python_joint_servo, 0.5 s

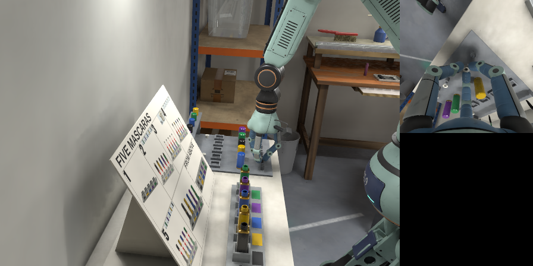R joints 11 29 125 3 18 -25, 366 -76 28, 0 -1 -100, 98 20 0, 11, tips 0 -14 146, 11 7 146, -11 7 146. Torso joints 280. Base. Camera 430 977 559, 10 -91 -41, -99 -13 4
arm.servo_j([0.187, 0.513, 2.185, 0.058, 0.312, -0.442])
arm.gripper.move(0.011)
arm.move_thumb(0.000, -0.014, 0.146)
arm.move_index(0.011, 0.007, 0.146)
arm.move_middle(-0.011, 0.007, 0.146)
torso.move(0.280)
base.move(0.000, 0.000, 0.000)

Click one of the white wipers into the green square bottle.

arm.servo_j([-0.060, 0.368, 2.129, -0.028, 0.512, -0.648])
arm.gripper.move(0.008)
arm.move_thumb(0.000, -0.013, 0.146)
arm.move_index(0.010, 0.006, 0.145)
arm.move_middle(-0.010, 0.006, 0.146)
